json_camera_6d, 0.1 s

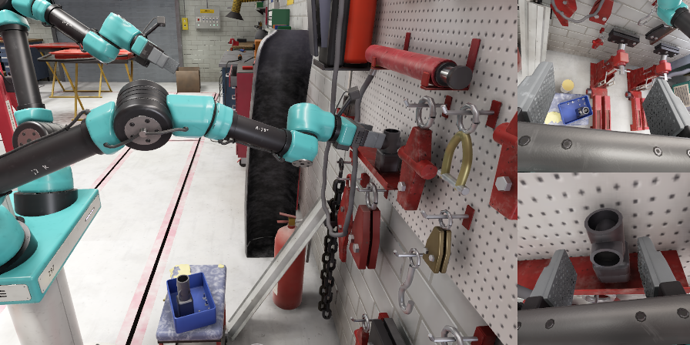R 295 -95 921, 97 15 21, 13 40 -91, 65. L -280 -336 1100, 83 56 0, -8 12 -99, 94. Camera 1387, 1 -92 -40
{"right": {"position": [0.295, -0.095, 0.921], "rotation": [0.221, -0.905, -0.363, 0.130, 0.396, -0.909], "gripper": 0.065}, "left": {"position": [-0.280, -0.336, 1.100], "rotation": [0.550, -0.823, -0.143, -0.078, 0.120, -0.990], "gripper": 0.094}}

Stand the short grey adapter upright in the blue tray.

{"right": {"position": [0.302, -0.094, 0.921], "rotation": [0.219, -0.905, -0.364, 0.130, 0.396, -0.909], "gripper": 0.065}, "left": {"position": [-0.281, -0.336, 1.100], "rotation": [0.550, -0.823, -0.143, -0.078, 0.120, -0.990], "gripper": 0.094}}
